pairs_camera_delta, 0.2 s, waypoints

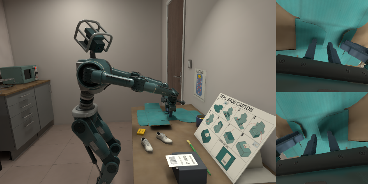R 253 175 1360, 0 79 61, 6 61 -79, 30. L 249 156 1452, 5 98 -22, 4 -22 -98, 30. Base. Camera 507, -3 -98 -22

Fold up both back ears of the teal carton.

R: position x=+0 y=-1 z=-1 grip=-1 | L: position x=+0 y=-2 z=+0 rotation rx=-0.1 ry=+0.0 rz=-0.2 grip=-1 | base forward=+0 left=+0 turn_left=+0.0
